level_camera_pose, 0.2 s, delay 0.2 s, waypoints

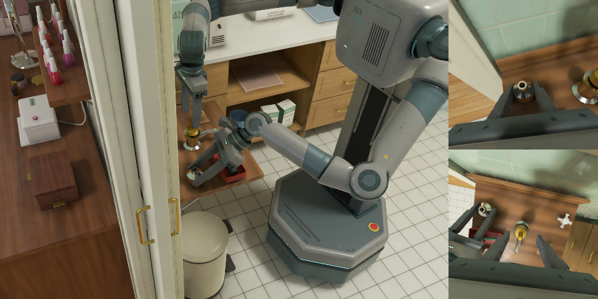R -67 874 1034, -2 100 -2, -45 1 89, 72. L -46 978 875, -71 68 -19, -26 0 97, 52. Camera 1858, 3 70 71, 100 -5 0
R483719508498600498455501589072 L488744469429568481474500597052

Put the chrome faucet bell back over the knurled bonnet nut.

R474711523482596479438505579072 L488728477429568481474499597042
